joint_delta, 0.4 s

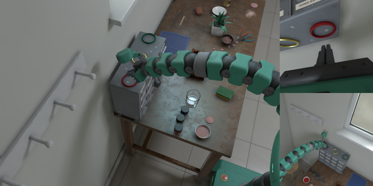R joints -2 17 5 14 -7 7 0, 878 -67 1124, 74 -5 -67, 7 100 0, 3. Torso joints 399. Camera 534 576 2069, 23 -50 -84, -92 -38 -2

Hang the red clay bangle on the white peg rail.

R507497496513494485509561
